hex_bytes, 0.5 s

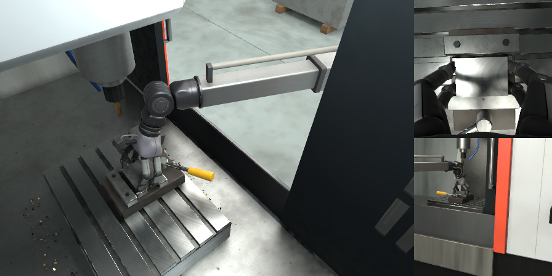R -193 701 547, -31 92 -24, -61 0 79, 74, tips 18 -47 147, 18 42 147, -18 43 147, -18 -47 147. Camera 765, 0 71 70, 100 -1 0

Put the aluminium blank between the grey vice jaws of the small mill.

80080180080080080035780060780A800AAA872800AA186E800535869
